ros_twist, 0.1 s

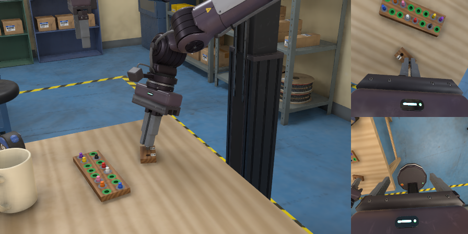R 443 10 210, 0 0 -100, 0 -100 0, 110. L 365 333 34, 32 14 -93, 41 -91 0, 5. Camera 582 1114 444, -32 -86 -40, -94 35 -2

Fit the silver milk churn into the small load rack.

right_twist: {linear: {x: 0.004, y: 0.001, z: -0.002}, angular: {x: 0.00, y: 0.00, z: 0.00}}
right_gripper: {position: 0.110}
left_twist: {linear: {x: 0.001, y: 0.001, z: -0.016}, angular: {x: -0.04, y: 0.13, z: 0.08}}
left_gripper: {position: 0.000}
